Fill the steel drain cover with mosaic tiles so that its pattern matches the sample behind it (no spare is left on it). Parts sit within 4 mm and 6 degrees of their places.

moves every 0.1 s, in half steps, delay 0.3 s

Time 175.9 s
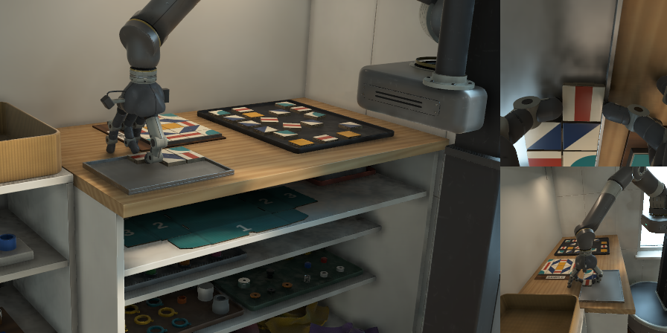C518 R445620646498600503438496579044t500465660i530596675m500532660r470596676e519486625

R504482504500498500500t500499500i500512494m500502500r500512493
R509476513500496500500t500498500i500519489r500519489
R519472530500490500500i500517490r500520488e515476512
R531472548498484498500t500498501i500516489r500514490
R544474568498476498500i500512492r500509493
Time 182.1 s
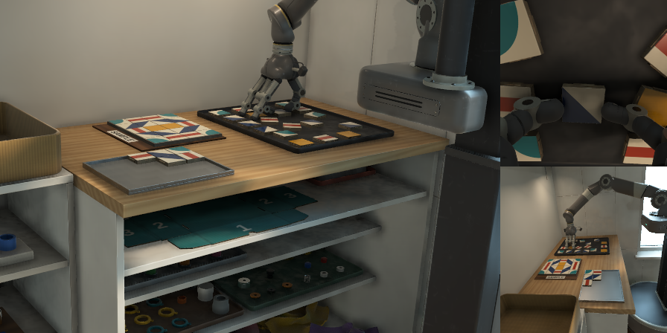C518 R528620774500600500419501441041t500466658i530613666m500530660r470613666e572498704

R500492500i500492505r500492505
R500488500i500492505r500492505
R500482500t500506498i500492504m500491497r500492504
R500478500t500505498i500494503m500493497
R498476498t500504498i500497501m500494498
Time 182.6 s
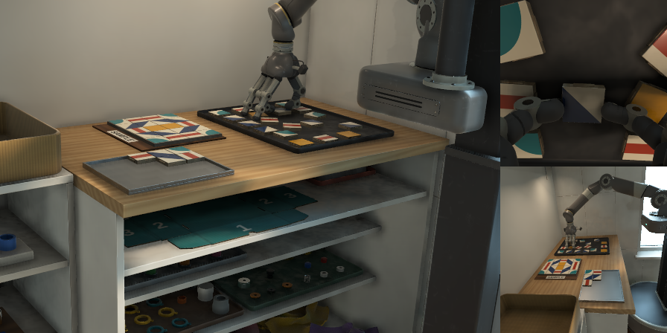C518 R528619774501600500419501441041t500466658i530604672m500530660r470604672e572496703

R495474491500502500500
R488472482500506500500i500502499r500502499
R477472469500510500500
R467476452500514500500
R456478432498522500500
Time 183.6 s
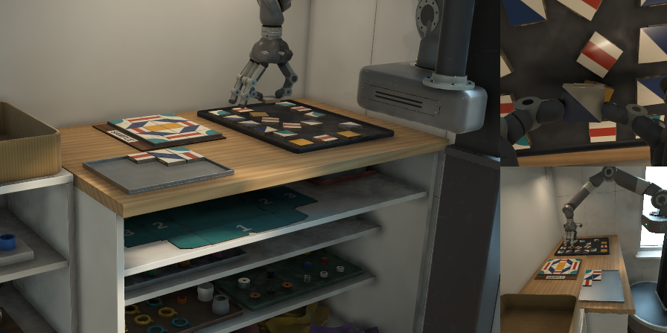C518 R516607756501600500409501458041t500466658i530598674m500530661r470598675e565480691

R444498413500528500500i500499501
R444500413498526500500r500499501e457482451
R442500415498526502500e459486451
R442502415500528502500e463488451
R444502413500528500500
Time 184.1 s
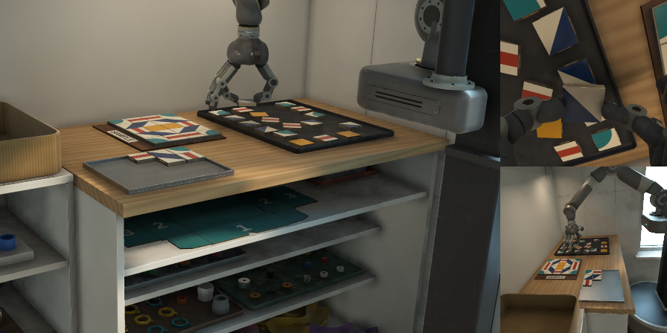C518 R500605732500600500401500484041t500466658i530595676m500530661r470595676e554473678

R442500415500526500500
R444502413500526502500
R444502413500528502500
R442500415500528502500
R442500413500528502500
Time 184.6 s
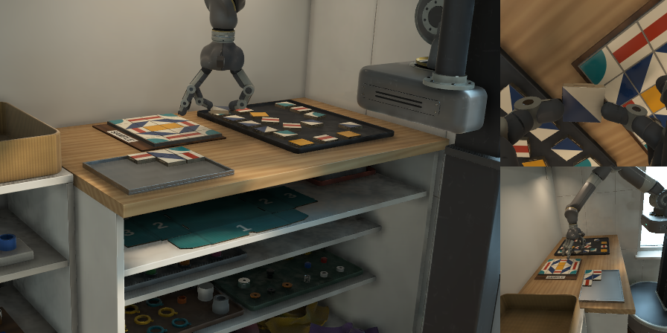C518 R483606708499600500401499511041t500466658i530595676m500530661r470595676e544471664

R444502413500526500500
R444502413500526500500
R442504415500528502500
R442504415500528502500
R444508415502526502500
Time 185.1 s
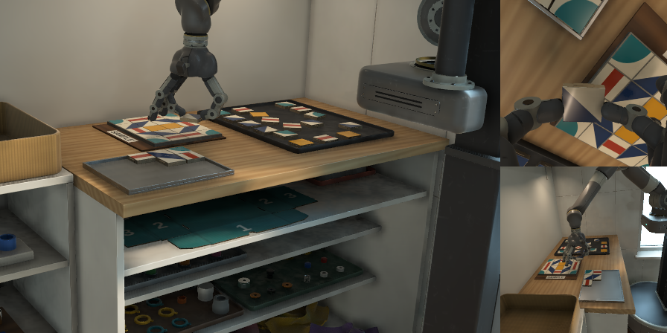C518 R467606684498600501407498537041t500466658i530595676m500530661r470595676e534472649

R444514413502526502500
R442516413500528502500
R444518415500528500500
R447520421502524500500
R452520428502522502500
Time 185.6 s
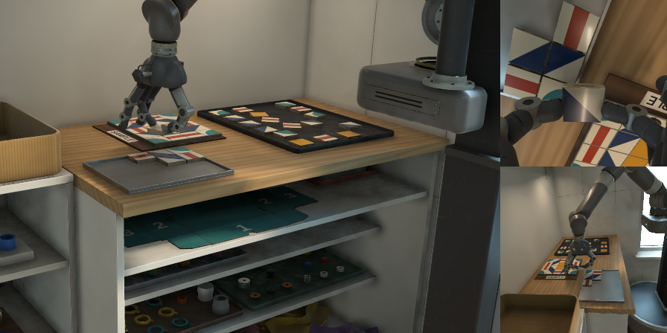C518 R451609660497600502421497561041t500466658i530595676m500530661r470595676e525478634

R463520441500518502500
R471518456500514502500
R481516472500508502500
R490512483500504502500
R495508493
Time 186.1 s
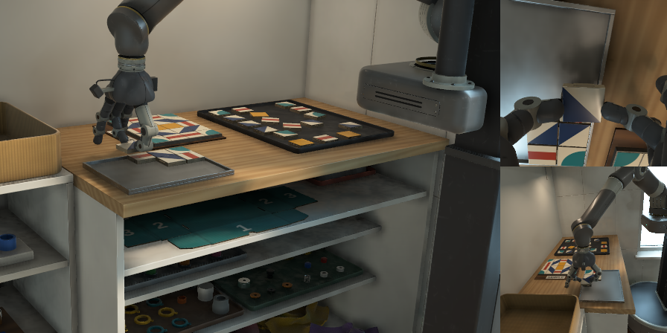C518 R438615641498600503435496576041t500466658i530595676m500530661r470595676e518489622

R498504498500502500500
hold
hold
hold
R498502502498500500500
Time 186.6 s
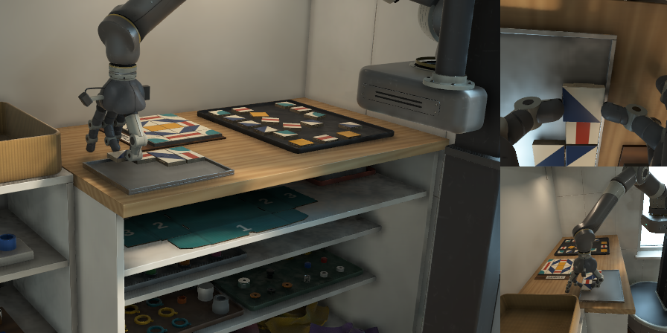C518 R436617637498600503439496579041t500466658i530595676m500530661r470595676e516491620

R498506502496500498500
R498510502
R500510500
R500508498
R500506500
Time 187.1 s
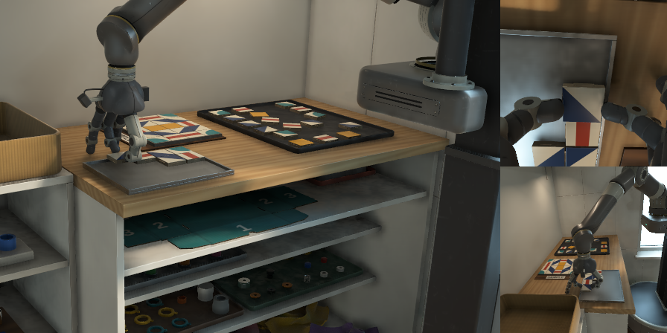C518 R435619638499600502439498579041t500466658i530595676m500530661r470595676e516493621

R500502504
R501500506t500507498i500499500m500489496
Rt500506498m500490496r500499500
Rm500491496
hold
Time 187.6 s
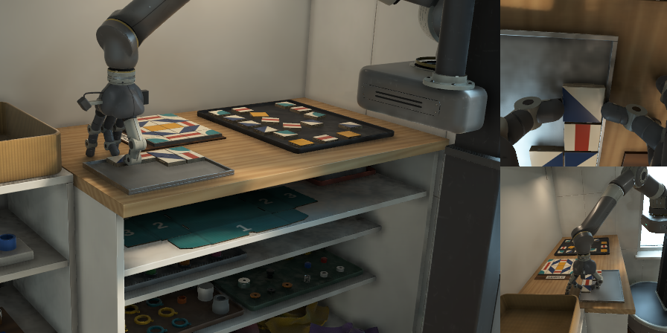C518 R435620638499600502438498579041t500466658i530595676m500530661r470595676e515494622

hold
Rt500503499m500495498
Rt500501500m500500501
Rt500498500m500502500
Rt500497500m500503500
Rt500495501m500505500
Rt500496500
hold
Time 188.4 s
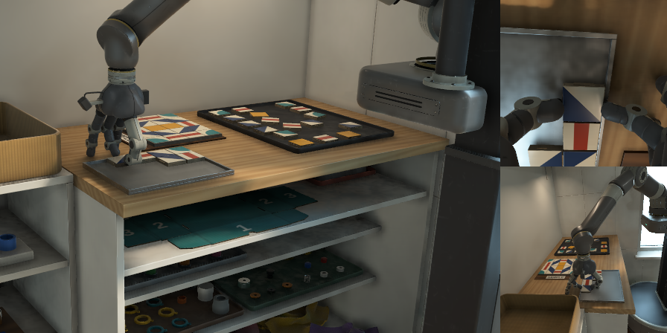C518 R435620638499600502438498579041t500466659i530595676m500530661r470594676e515494622

R500498500
R500492500
R500486500
R504480504500502500500t500501500i500513494r500513494
R509476513500506500500i500517491r500517491
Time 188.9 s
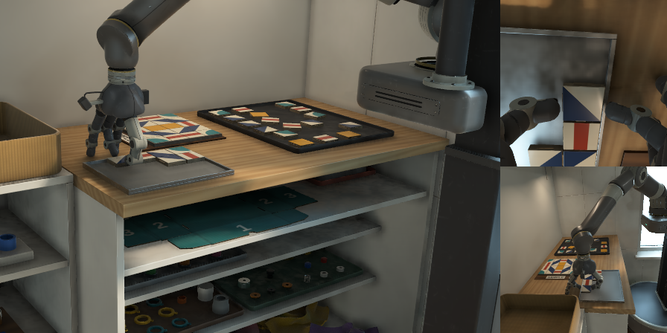C518 R435619638499600502438498579051t500461659i530594676m500535661r470594676e516493622

R517474528500510500500t500502500i500517490r500517490
R527472545498516500500i500516489r500516489
R538474567498524500500i500514490r500514490
R550476585500532498500i500510492r500510492
R557480595500536498500
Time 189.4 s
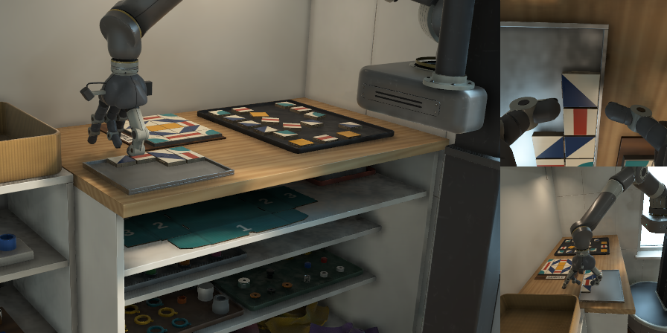C518 R438613643499600502443498582050t500462659i530612667m500535661r470611667e519487624

R559482598498538500500i500502498r500502498
R559486600498536500500i500503497r500504496
R557492599500536498500r500504496
R557496597500536498500
R559498598500536500500r500504496
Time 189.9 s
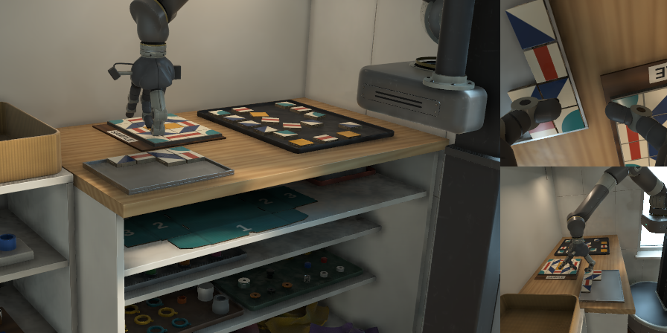C518 R453608667499600501472499596049t500463659i530622659m500535661r470622660e525478634

R559498598500538500500r500503497
R557496599500538500500
R557498597498536500500
R559498598498536500500
R559498598500536500500r500503497
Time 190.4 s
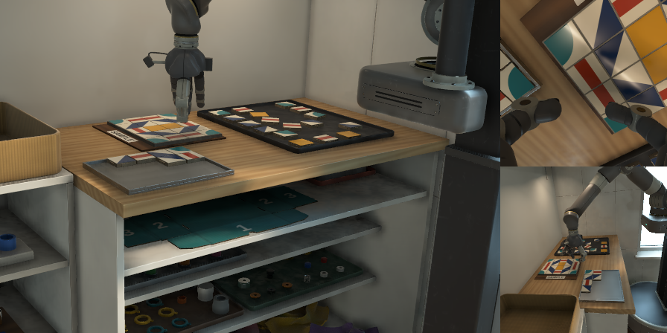C518 R469607694500600501508499600049t500463659i530622659m500535661r470621660e529476646

R557500597500536500500
R557506597500536500500
R559510600500536500500r500503497
R557510599500536500500
R557514597500536500500r500503497
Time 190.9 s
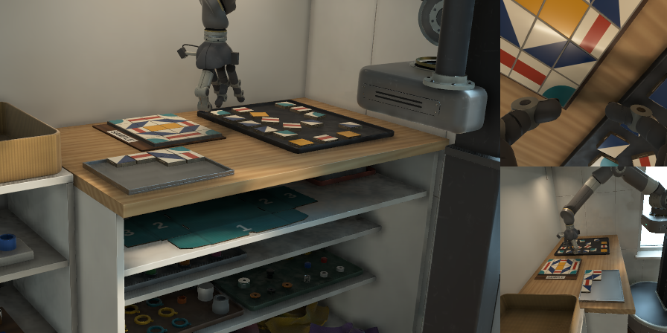C518 R485606721500600499542501591049t500463659i530622659m500535661r470620661e533480659

R555516593502536500500r500503497
R552518587502532500500r500503497
R544518574502526500500r500503497
R534518556500522502500
R525516541500516502500
